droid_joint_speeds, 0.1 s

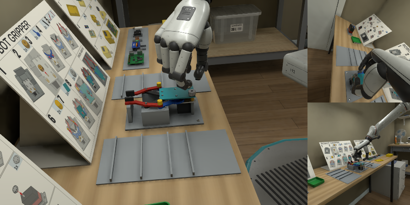R joints 6 6 118 37 39 -86, 598 56 889, 2 2 -100, 82 57 2, 17, tips 24 38 155, 25 90 156, 9 62 105, -15 57 94, -30 56 85. Torso joints 411. Camera 914 695 1255, -28 -82 -50, -93 36 -9

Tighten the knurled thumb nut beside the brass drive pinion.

[0.00, 0.00, 0.00, 0.00, 0.00, 0.00, 0.90, 0.001, 0.005, 0.014, -0.003, 0.035, 0.014, 0.000, 0.004, 0.023, 0.005, -0.010, 0.014, 0.008, 0.000, 0.017, 0.000]
